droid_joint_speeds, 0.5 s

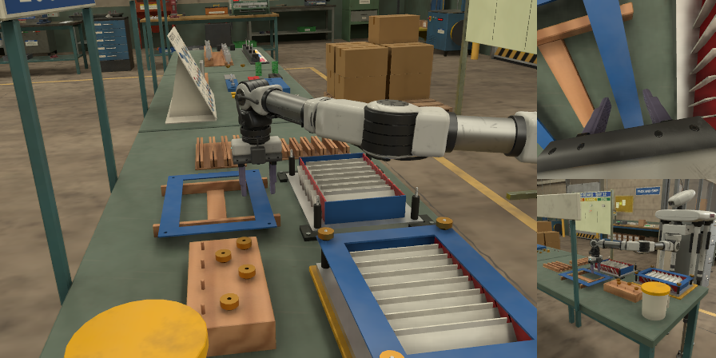R joints 6 94 91 57 86 91 28, 792 -373 45, 0 0 -100, -100 1 0, 56. Torso joints 689. Base. Camera 897 719 488, -11 -93 -36, -99 13 -3

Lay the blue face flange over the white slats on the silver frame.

[0.00, -0.03, 0.02, 0.00, 0.01, -0.03, 0.00, 0.85, 0.000, 0.000, 0.000, 0.000]
